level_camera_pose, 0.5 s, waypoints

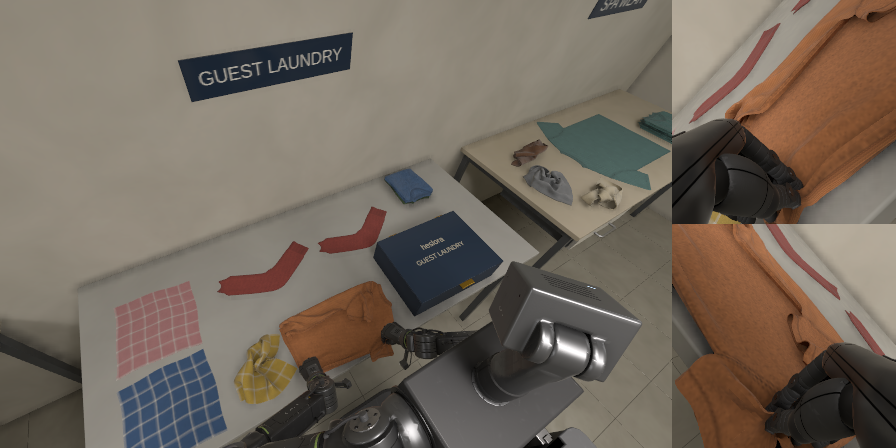R 232 1100 374, -4 100 4, -70 -5 71, 0, tips 13 36 105, 18 43 106, 3 40 106, -11 38 102, -23 40 92. L -19 1101 269, -2 100 5, 41 5 -91, 0, tips 12 -37 104, 18 -44 106, 3 -41 105, -11 -38 102, -23 -40 91. Base. Camera 1116, 4 77 64, 100 -5 0
R558775344496600504430495571000t500500500i500500500m500500500r500500500l500500500 L495775317498600505541505409000t500500500i500500500m500500500r500500500l500500500 B500500500

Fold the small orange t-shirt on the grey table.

R557771345499600500430500572000t508544467i496475486m503484490 L496772317500600501541500409000t509457466i496528484m502513492l500499500
